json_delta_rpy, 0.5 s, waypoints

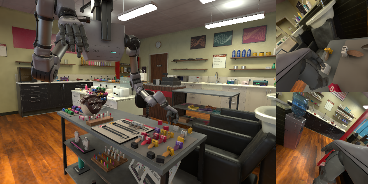R 541 -209 504, 6 12 -99, 100 3 7, 96, tips 15 -12 123, 26 105 124, 5 106 125, -16 106 122, -40 102 103. L 271 453 68, 0 2 -100, -30 -95 -1, 32, tips 15 -23 124, 23 -70 125, 5 -70 125, -11 -40 66, -27 -38 60. Base. Camera 1115 -271 431, -88 45 -13, 45 89 1

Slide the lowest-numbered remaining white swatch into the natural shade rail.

{"right": {"position": {"x": 0.2, "y": 0.0, "z": 0.1}}, "left": {"position": {"x": 7.1, "y": 34.0, "z": -11.1}, "rotation": {"roll": -0.9, "pitch": -0.4, "yaw": 33.1}, "thumb": {"thumb_x": 0.2, "thumb_y": -0.3, "thumb_z": -0.2}, "index": {"index_x": 0.2, "index_y": 0.6, "index_z": 0.0}, "middle": {"middle_x": 0.0, "middle_y": -0.6, "middle_z": 0.6}, "ring": {"ring_x": -0.2, "ring_y": -0.4, "ring_z": -0.2}, "little": {"little_x": -0.3, "little_y": 0.1, "little_z": -0.7}}, "base": {"forward": -0.2, "left": 0.1, "turn_left": 0.0}}
